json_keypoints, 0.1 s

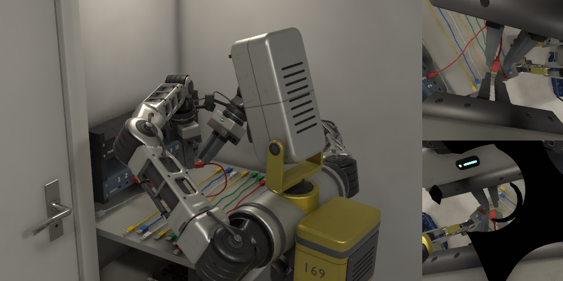R 393 -139 214, 30 57 -77, 88 -47 0, 20. L 415 -101 205, -5 -11 -99, -88 47 0, 10. Base. Camera -525 983 832, 58 -73 -37, -78 -63 0
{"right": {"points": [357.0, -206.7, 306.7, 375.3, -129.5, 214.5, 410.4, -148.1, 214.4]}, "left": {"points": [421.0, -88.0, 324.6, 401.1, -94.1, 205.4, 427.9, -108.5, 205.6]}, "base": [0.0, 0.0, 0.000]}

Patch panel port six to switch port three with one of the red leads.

{"right": {"points": [360.0, -201.1, 299.5, 378.5, -123.8, 207.4, 413.5, -142.5, 207.3]}, "left": {"points": [420.7, -87.9, 324.8, 405.4, -96.5, 205.7, 423.0, -106.0, 205.8]}}
